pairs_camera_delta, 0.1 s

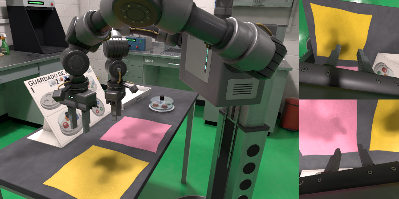R -140 68 972, -3 93 36, -20 35 -92, 43. L -219 85 719, -4 93 36, -87 -20 44, 42. Base. Camera 532, 3 -93 -36

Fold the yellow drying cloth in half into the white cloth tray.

R: position x=+4 y=+15 z=-28 rotation rx=-0.9 ry=+26.7 rz=+10.2 | L: position x=-1 y=+54 z=-21 rotation rx=+0.0 ry=-1.4 rz=-0.6 | base forward=+0 left=+0 turn_left=+0.0
